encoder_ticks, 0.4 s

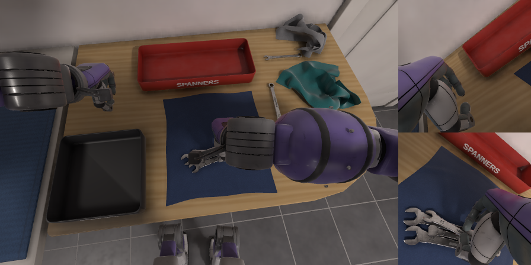R joints 69 38 -82 136 20 -98 83, 320 -53 20, -21 -2 -98, 97 8 -21, 1, tips 18 35 106, 19 56 108, 6 45 63, -11 43 56. L joints 120 67 -119 135 30 -66 90, 431 215 88, 0 0 -100, -100 -5 0, 6, tips 18 -32 107, 18 -62 108, 6 -44 74, -10 -40 66. Torso joints 390. Base. Head 0 66. Camera 159 0 496, 41 0 -91, 0 -100 0
2834,2478,1115,3596,2277,937,2987,1,18,35,106,19,56,108,6,45,63,-11,43,56,3410,2813,698,3589,2385,1303,3073,6,18,-32,107,18,-62,108,6,-44,74,-10,-40,66,390,0,0,2048,2047,2799

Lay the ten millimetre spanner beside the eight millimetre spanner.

2843,2489,1111,3593,2288,970,2948,0,18,40,104,20,52,105,6,45,63,-11,43,56,3410,2813,698,3589,2385,1303,3073,6,18,-32,107,18,-62,107,6,-44,74,-10,-41,66,390,0,0,2048,2048,2798
